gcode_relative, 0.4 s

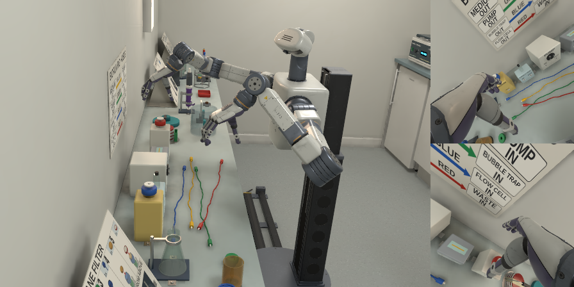R 617 -100 311, 0 0 -100, 100 0 0, 96, tips 15 -12 123, 21 106 124, 4 106 125, -13 107 122, -28 104 102. L 383 407 322, 0 0 -100, -100 0 0, 93, tips 15 12 123, 19 -106 124, 4 -86 123, -13 -92 122, -28 -99 105. Base. Camera 511 1826 870, -7 -93 -37, -100 6 6

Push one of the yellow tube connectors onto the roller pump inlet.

T2 G91 G1 X0.0 Y0.0 Z0.0 A0.0 B0.0 C0.0 S71.8
T2 M100 (index) -1.4 0.0 0.0
T2 M100 (middle) 2.0 18.1 -32.5
T2 M100 (ring) 2.2 24.8 -47.6
T2 M100 (little) 4.1 41.7 -46.1
